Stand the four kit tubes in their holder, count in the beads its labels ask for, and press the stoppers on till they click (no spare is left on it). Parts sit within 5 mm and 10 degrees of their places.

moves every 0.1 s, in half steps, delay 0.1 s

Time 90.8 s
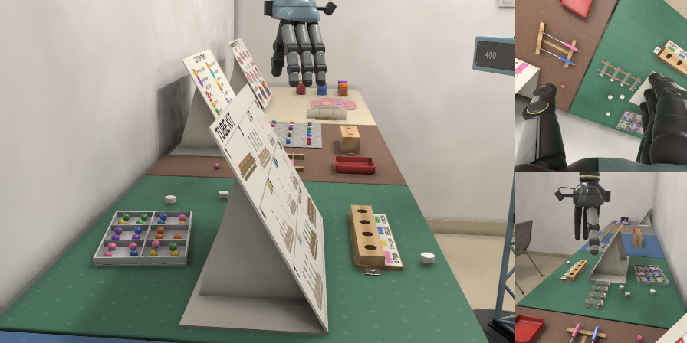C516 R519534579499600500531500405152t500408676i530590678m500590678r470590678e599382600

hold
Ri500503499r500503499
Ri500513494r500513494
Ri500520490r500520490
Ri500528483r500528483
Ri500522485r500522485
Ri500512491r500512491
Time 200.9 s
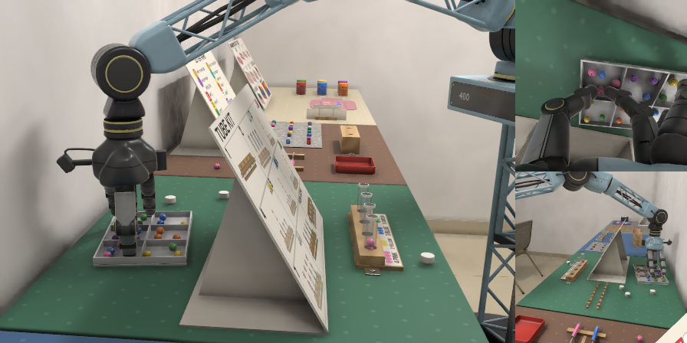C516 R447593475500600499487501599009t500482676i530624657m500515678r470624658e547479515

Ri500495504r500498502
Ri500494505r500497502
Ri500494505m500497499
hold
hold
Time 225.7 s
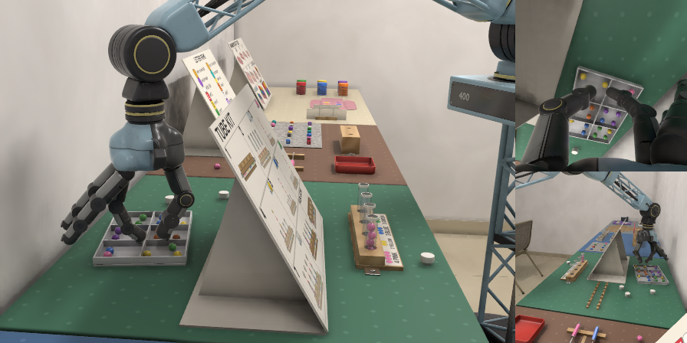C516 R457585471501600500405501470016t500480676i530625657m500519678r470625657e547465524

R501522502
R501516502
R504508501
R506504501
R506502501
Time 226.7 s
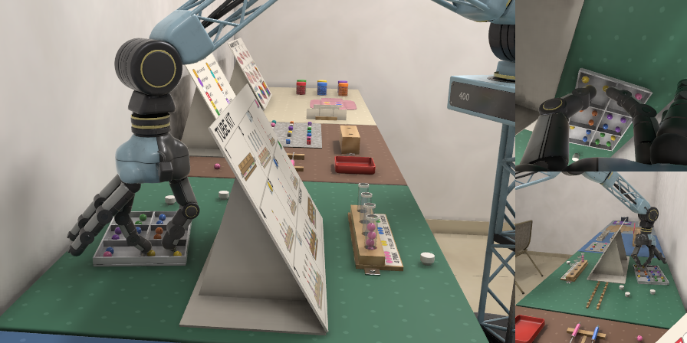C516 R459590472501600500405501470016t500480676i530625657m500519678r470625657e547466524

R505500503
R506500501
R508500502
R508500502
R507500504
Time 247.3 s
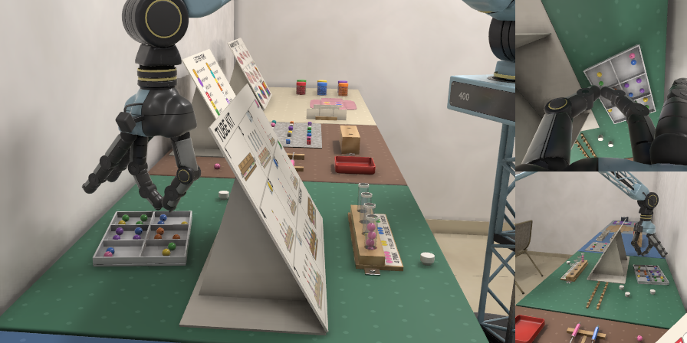C516 R462573475501600500410501543000t500488676i530622660m500508679r470624657e554453522

Ri500499500m500495498r500494505
Rr500494505
R500494500i500505496m500497499r500497502
R500482500t500498500i500508493m500502500r500501499
R496470509t500493500i500509493m500508500r500506495
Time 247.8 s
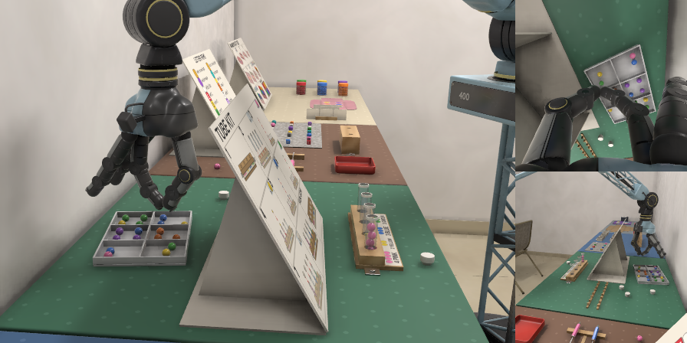C516 R462572474501600500410501543000t500488676i530616664m500508678r470618663e554452522

R487464526t500492500i500505496m500510500r500507494
R482488529500502500500i500503497
R489538512500504500500
R502576490i500501499
R515580475500502500500
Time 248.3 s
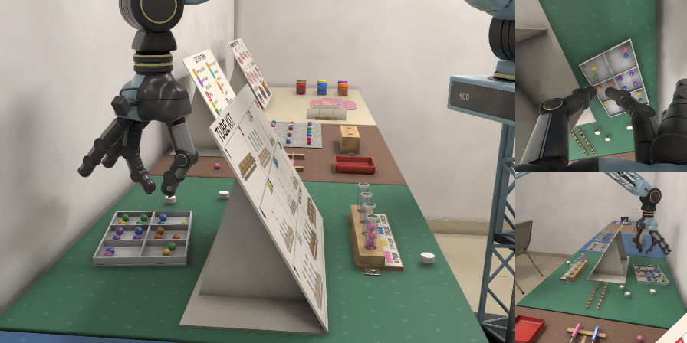C516 R459570479500600499410501544014t500480676i530624657m500518678r470624657e554452524

R517558473500502500500
R513540481
R507526489
hold
hold
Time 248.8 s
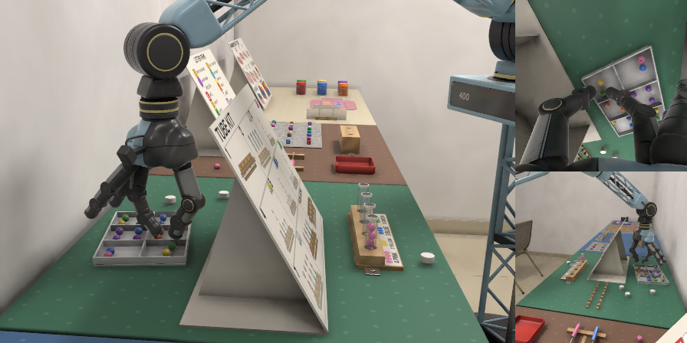C516 R462585473501600500411501545015t500480676i530625657m500518678r470624657e552459520

hold
R500500500
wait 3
R500510500
R500522500
R500530502
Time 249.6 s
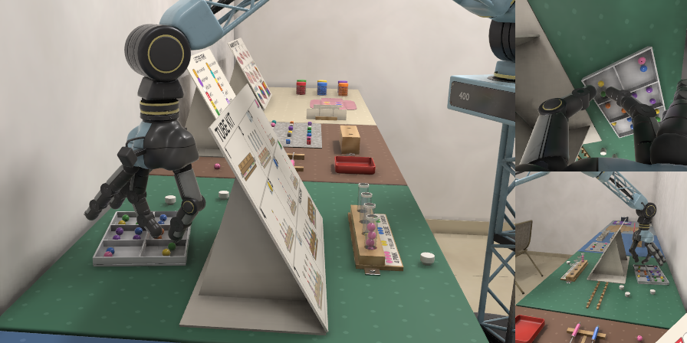C516 R462585473501600500411501545015t500480676i530625657m500518678r470624657e552460519

R500530502
R500526500
R500518500t500502500m500498500
R500510500t500505500m500494500
R500508500
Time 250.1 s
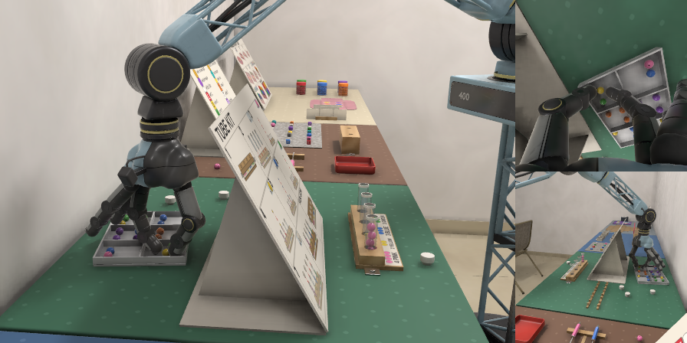C516 R462593473501600500411501545015t500480676i530625657m500518678r470624657e550464519

Rt500505500m500494500
Rt500501500m500498500
Rt500502499i500497502m500496498r500498502
Rt500501499i500495504r500497503
Ri500494505r500496504
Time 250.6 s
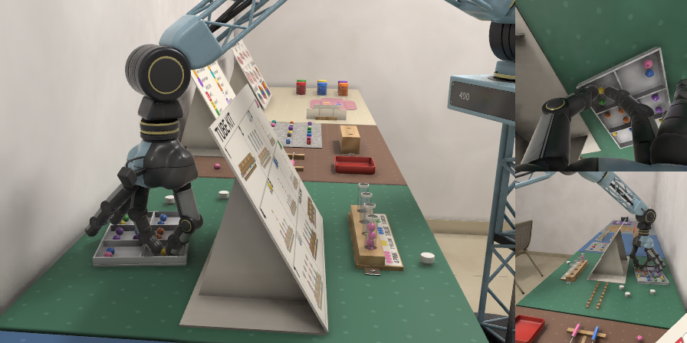C516 R462593473500600500411500545008t500484676i530624658m500515679r470624657e550464519

Rr500495504
Ri500496503r500494505
hold
hold
hold
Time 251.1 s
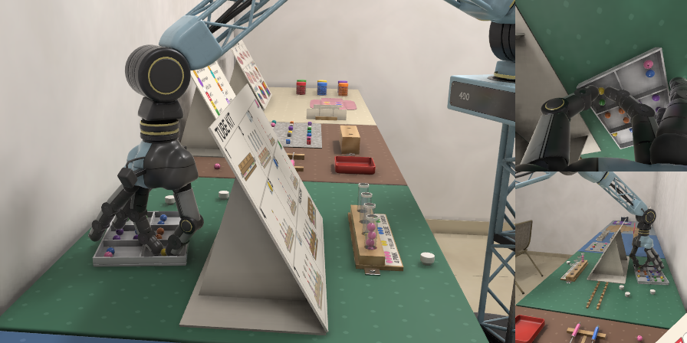C516 R462593473500600500411501545008t500484675i530617663m500515678r470617663e550464519

hold
R502504500
R502502500i500499501r500499500
R502500499
R502498499
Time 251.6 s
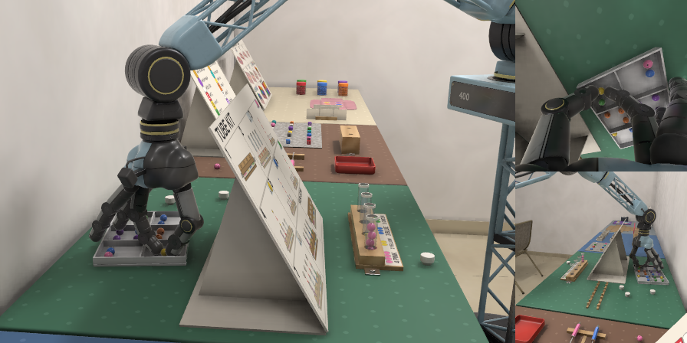C516 R462593473500600500411501545008t500484675i530616664m500515678r470616664e550464519

R500496500
R500492502
R500480502
R500462502500502500500
R498434508500504500500
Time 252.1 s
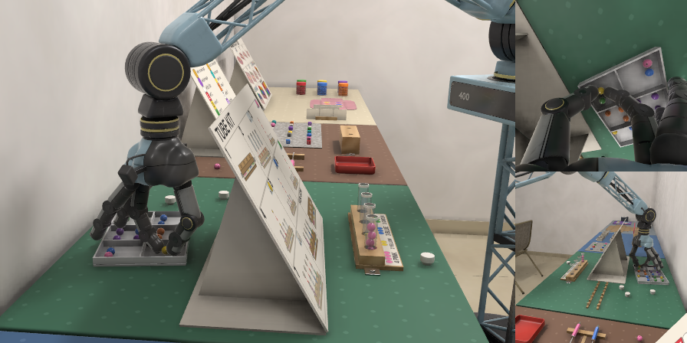C516 R462591473501600500411501545008t500483676i530615664m500515678r470615664e551463519

R497410518500508500500
R496390532500510500500
R498380541500512500500
R505380547500514498500
R512380549500516498500
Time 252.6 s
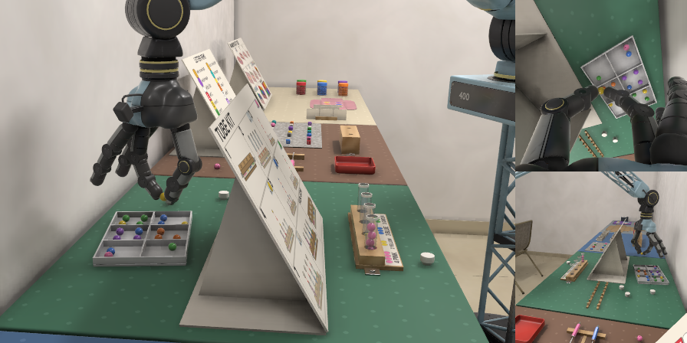C516 R461567479500600499415500552008t500483676i530615664m500515678r470615664e556448524

R522382551502518499500
R533384550502520499500
R551390542500518498500
R565396537500518498500
R584408528502518499500
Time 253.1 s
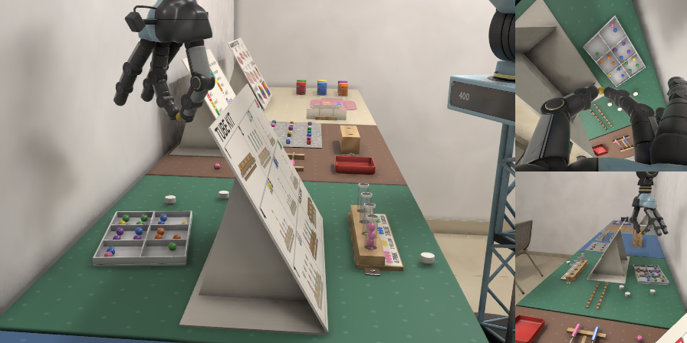C516 R467539490500600499423500564008t500483676i530615664m500515678r470615664e570426533

R601424518502518499500
R616446505502518499500
R622466498502518499500
R627492489500516498500
R628514483500516498500
